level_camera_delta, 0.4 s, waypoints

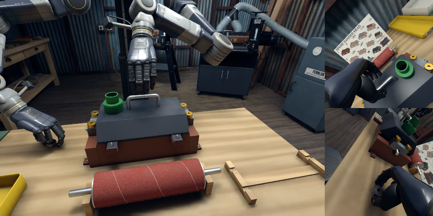R -379 382 454, -1 100 0, 100 1 -7, 34, tips 15 22 124, 24 70 125, 6 71 125, -10 40 66, -21 39 60. L -72 190 476, 0 100 0, -1 0 100, 36, tips 15 -22 124, 21 -72 125, 4 -72 125, -12 -73 122, -28 -75 109. Base. Camera 397, 0 48 88, 100 0 0

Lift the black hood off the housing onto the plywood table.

R500501500500500500501t500500500i500503500m500500501r500500500l500500500 L500512500500501500491t500496500i500505500m500505500r500505500l500505500 B500500500
